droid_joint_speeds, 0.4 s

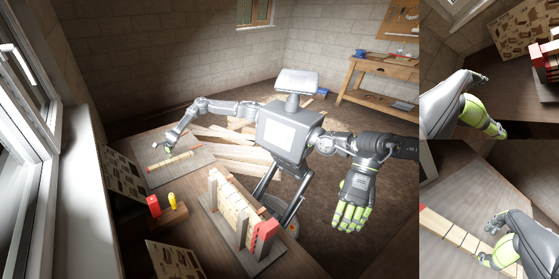R joints 96 60 -112 79 65 -94 122, 486 -523 84, 0 0 -100, -20 -98 0, 43, tips 15 17 124, 24 76 125, 6 76 125, -10 40 66, -21 39 59. L joints 7 110 23 117 96 -82 48, 387 382 361, 0 0 -100, -97 -26 0, 96, tips 15 12 123, 21 -106 124, 4 -106 125, -13 -107 122, -28 -104 102. Torso joints 408. Base. Camera 904 389 896, -52 -62 -59, -75 67 -3

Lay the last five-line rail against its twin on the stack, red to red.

[-0.04, -0.01, 0.00, -0.01, -0.01, 0.03, 0.03, 0.55, 0.000, 0.000, 0.000, 0.000, 0.000, 0.000, 0.000, 0.000, 0.000, 0.000, 0.000, 0.000, 0.000, 0.000, 0.000, 0.00, 0.00, 0.00, 0.00, 0.00, 0.00, 0.00, 0.00, 0.000, 0.000, 0.000, 0.000, 0.000, 0.000, 0.000, 0.000, 0.000, 0.000, 0.000, 0.000, 0.000, 0.000, 0.000, 0.000, 0.000, 0.000, 0.000]
